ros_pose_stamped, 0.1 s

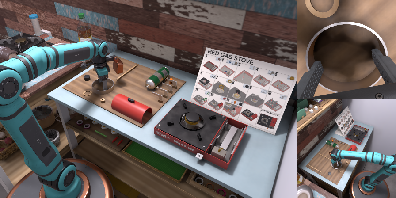R 490 157 33, 0 0 -100, 34 94 0, 84. Camera -112 -799 830, 55 54 -64, 70 -71 0
pose: {position: {x: 0.4904, y: 0.1570, z: 0.0327}, orientation: {x: 0.174, y: 0.985, z: 0.000, w: 0.000}}
gripper: {position: 0.0838}

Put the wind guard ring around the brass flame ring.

pose: {position: {x: 0.4902, y: 0.1571, z: 0.0327}, orientation: {x: 0.174, y: 0.985, z: 0.000, w: 0.000}}
gripper: {position: 0.1008}
